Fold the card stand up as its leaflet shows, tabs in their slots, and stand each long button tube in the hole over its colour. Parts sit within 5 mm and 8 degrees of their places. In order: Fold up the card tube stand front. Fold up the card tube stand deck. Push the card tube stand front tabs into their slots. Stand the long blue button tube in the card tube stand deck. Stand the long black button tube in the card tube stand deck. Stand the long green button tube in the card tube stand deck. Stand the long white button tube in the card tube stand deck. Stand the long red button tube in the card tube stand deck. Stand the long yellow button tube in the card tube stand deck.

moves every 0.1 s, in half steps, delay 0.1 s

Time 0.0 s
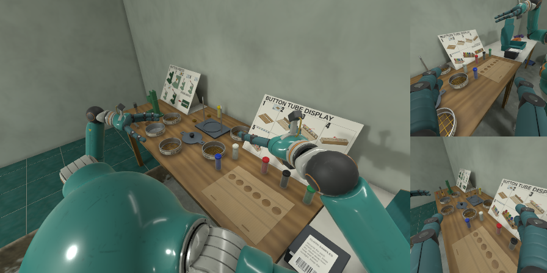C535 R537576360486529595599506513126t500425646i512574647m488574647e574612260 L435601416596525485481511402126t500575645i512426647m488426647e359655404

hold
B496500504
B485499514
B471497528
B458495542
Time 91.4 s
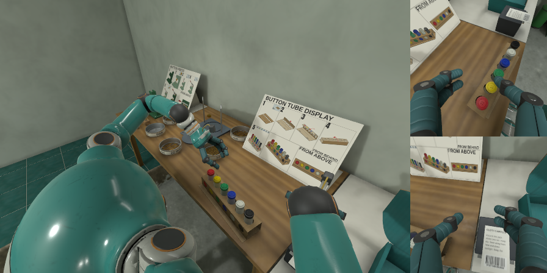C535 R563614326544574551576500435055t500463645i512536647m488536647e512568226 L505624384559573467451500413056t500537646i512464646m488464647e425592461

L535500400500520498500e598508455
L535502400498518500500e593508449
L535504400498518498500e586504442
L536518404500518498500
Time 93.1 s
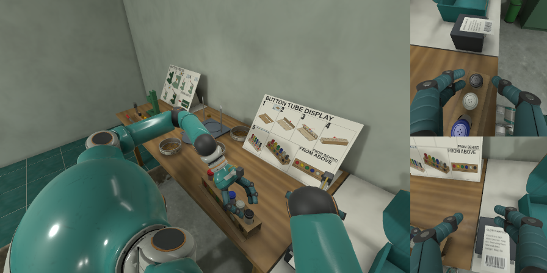C535 R563614326544574551576500435055t500463645i512536647m488536647e512568226 L521634341549572451429500430047t500533646i512468646m488468647e463601437

L504528499t500495500i500505500m500506500
L502522500t500495500i500505500m500506500
L500516500t500495500i500505500m500506500
L500508500t500495500i500505500m500506500
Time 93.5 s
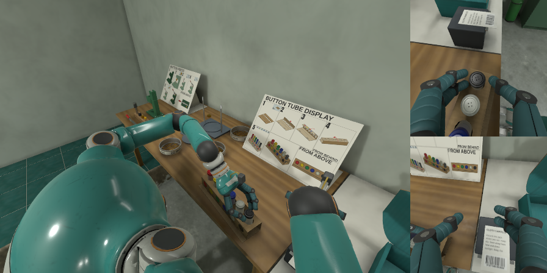C535 R563614326544574551576500435055t500463645i512536647m488536647e512568226 L523641340549572451429500429034t500526646i512474646m488475647e463605436

L500504500t500495500i500505500m500506500
Lt500495500i500505500m500506500
Lt500499500i500501500m500502500
Lt500495498i500503499m500504498
Lt500492497i500505498m500506497
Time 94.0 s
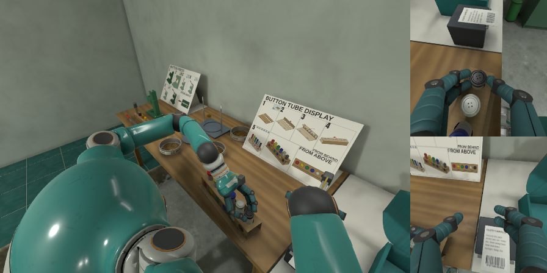C535 R563614326544574551576500435055t500463645i512536647m488536647e512568226 L523642340549572451429500429026t500522646i512478647m488480648e463606437

L500498500t500490496i500506498m500507497
L500494498t500491497
L499494496i500507498m500508498
hold
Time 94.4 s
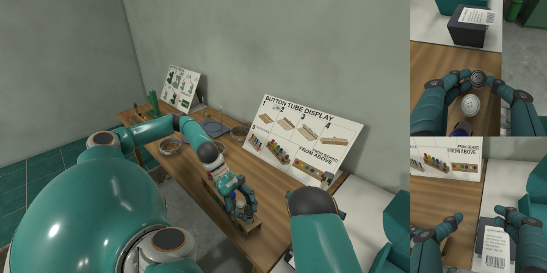C535 R563614326544574551576500435055t500463645i512536647m488536647e512568226 L523641340549572451429500429024t500521645i512479646m488480647e463606437

L500502498
L500506498
hold
L500504500
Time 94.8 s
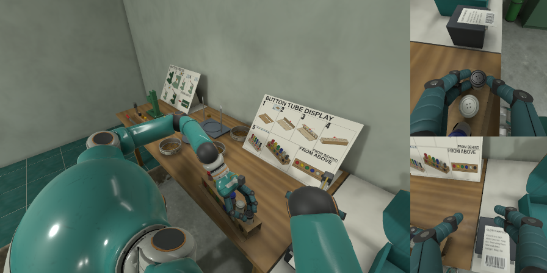C535 R563614326544574551576500435055t500463645i512536647m488536647e512568226 L523641340549572451429500429024t500521645i512479646m488480647e463606436

L500502500
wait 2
Lt500496499i500503499m500504499
L500500500t500499500i500501500m500500501
L500498500t500502500i500498500m500498500
L500496500t500503500i500497500m500497500
L500482500t500504500i500496500m500496500
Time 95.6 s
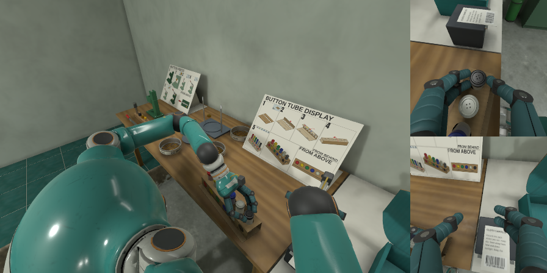C535 R563614326544574551576500435055t500463645i512536647m488536647e512568226 L523642340549572451429500429026t500522646i512478647m488479647e463606436

L500464500t500508500i500492500m500491500
L497438507t500515500i500485500m500484500
L492418515t500521500i500479500m500478499
L484412527i500484500m500483499
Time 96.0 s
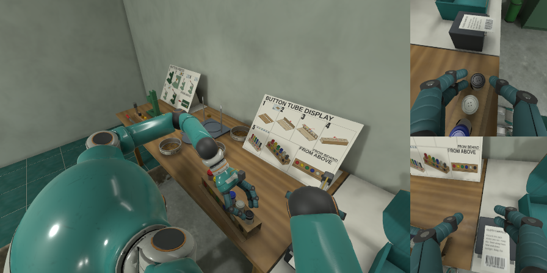C535 R563614326544574551576500435055t500463645i512536647m488536647e512568226 L522634340549572451429500429042t500530646i512470647m488471647e464602436

L479414538e470444529
L478418544
L478422544
L483440533498502502500t500501500
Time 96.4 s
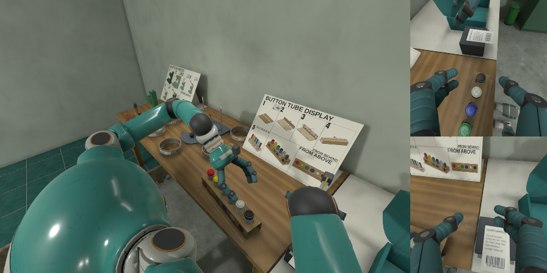C535 R563614326544574551576500435055t500463645i512536647m488536647e512568226 L519618347549572451429501429074t500546646i512455647m488455646e458590442

L487460522
L494482511
hold
hold
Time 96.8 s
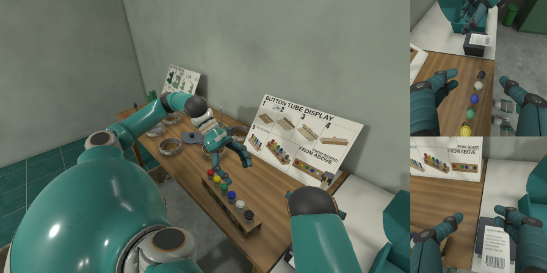C535 R563614326544574551576500435055t500463645i512536647m488536647e512568226 L516606353548572450429499430075t500547646i512454647m488454646e454586445

L502500500
hold
hold
hold
